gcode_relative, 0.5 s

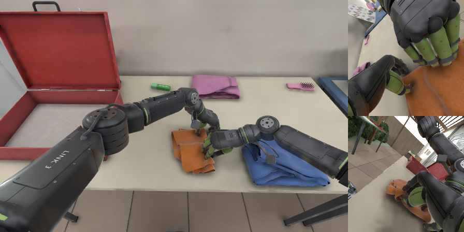R 411 -128 49, -3 44 -90, -6 90 44, 3, tips 15 33 124, 22 51 126, 2 52 127, -13 47 122, -28 49 109. L 530 -136 21, 0 8 -100, -6 100 8, 40, tips 15 -17 125, 21 -72 125, 4 -72 125, -13 -72 121, -28 -76 109. Base. Head 0 48. Camera 102 -2 613, 67 0 -74, 0 -100 0

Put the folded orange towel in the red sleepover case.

T1 G91 G1 X0.0 Y0.0 Z0.0 A0.0 B0.0 C0.0 S0.0
T2 G91 G1 X-1.3 Y5.1 Z0.2 A0.0 B0.0 C0.0 S23.5
T2 M100 (thumb) 0.0 -5.7 -0.1
T2 M100 (index) 0.0 8.0 0.0
T2 M100 (middle) 0.0 7.9 0.1
T2 M100 (ring) 0.0 8.5 0.3
T2 M100 (little) -0.1 8.5 0.0
